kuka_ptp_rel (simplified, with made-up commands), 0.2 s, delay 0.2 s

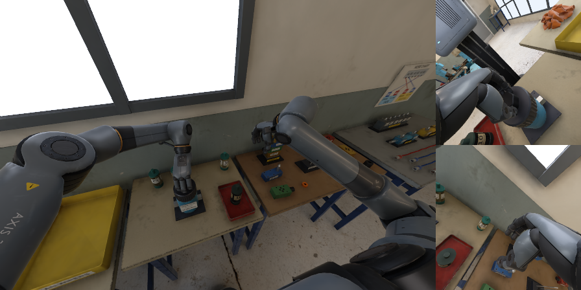R joints 7 64 3 133 52 -86 38, 511 -325 306, -1 -1 -100, 100 0 -1, 51, tips 17 13 123, 27 81 124, 6 81 124, -16 81 121. L joints 96 19 -118 49 -37 96 22, 517 8 177, 1 -1 -100, 98 -20 1, 31, tips 16 -23 124, 26 -69 125, 6 -71 125, -14 -63 121. Torso joints 743. Base. Camera 133 -26 687, 73 -22 -65, -29 -96 0

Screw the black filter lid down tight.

R: PTP_REL {A1 0.08, A2 0.02, A3 -0.09, A4 0.05, A5 -0.03, A6 -0.05, A7 0.09}
R: GRIP(51.2)
L: PTP_REL {A1 4.38, A2 -0.53, A3 -0.16, A4 7.19, A5 -10.03, A6 -3.29, A7 -15.31}
L: GRIP(15.6)
SET_base({forward 0.0, left 0.0, turn_left -0.05})
